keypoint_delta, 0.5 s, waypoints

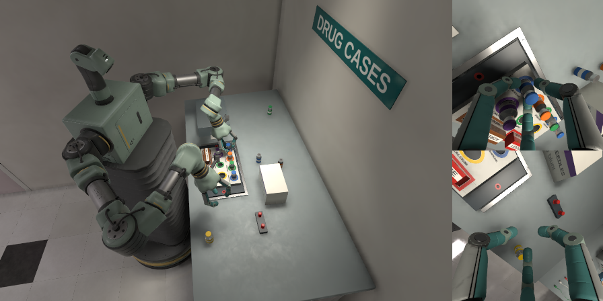R -62 795 488, 34 94 -4, 52 -23 -82, 41, tips 0 -28 146, 25 14 147, -25 14 146. L -28 895 831, 29 95 -11, 95 -27 16, 27, tips 0 20 147, 19 -11 147, -20 -11 147. Base. Camera 947, -3 74 67, 100 4 0

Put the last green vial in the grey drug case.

R500500500502499496498501503t500500500i500500500m500500500 L507429507513496503485504498t500508500i506497500m494497500 B500500499
